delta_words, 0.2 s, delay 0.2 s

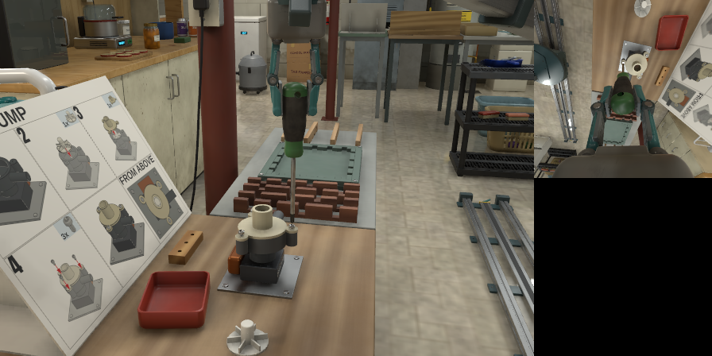R 36 140 660, 0 100 0, -100 0 -3, 32. Base. Camera 407, 0 35 94, 100 0 0

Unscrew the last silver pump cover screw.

R down 7 away 1 ccw 22 close 32 B500500500
